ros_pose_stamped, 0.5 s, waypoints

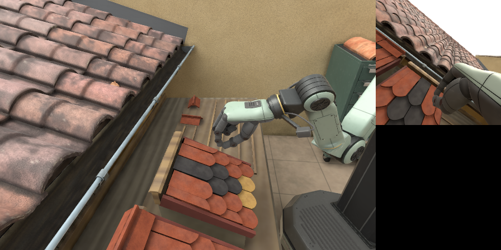R 711 58 1086, 42 -17 -89, 83 -31 46, 0, tips 21 46 145, 23 62 146, 8 52 88, -13 48 78. Base. Camera 851 505 1468, -8 -83 -55, -98 17 -10
pose: {position: {x: 0.7106, y: 0.0576, z: 1.0857}, orientation: {x: 0.799, y: 0.553, z: 0.130, w: 0.195}}
gripper: {position: 0.0000}
thumb: {thumb_x: 0.0206, thumb_y: 0.0459, thumb_z: 0.1455}
index: {index_x: 0.0234, index_y: 0.0620, index_z: 0.1464}
middle: {middle_x: 0.0078, middle_y: 0.0522, middle_z: 0.0875}
ring: {ring_x: -0.0132, ring_y: 0.0483, ring_z: 0.0778}
base: {forward: 0.0000, left: 0.0000, turn_left: 0.000}

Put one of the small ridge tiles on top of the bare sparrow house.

pose: {position: {x: 0.7119, y: 0.0557, z: 1.0846}, orientation: {x: 0.799, y: 0.554, z: 0.130, w: 0.194}}
gripper: {position: 0.0093}
thumb: {thumb_x: 0.0193, thumb_y: 0.0357, thumb_z: 0.1489}
index: {index_x: 0.0211, index_y: 0.0765, index_z: 0.1498}
middle: {middle_x: 0.0078, middle_y: 0.0521, middle_z: 0.0895}
ring: {ring_x: -0.0137, ring_y: 0.0483, ring_z: 0.0799}
base: {forward: 0.0172, left: -0.0013, turn_left: -0.149}
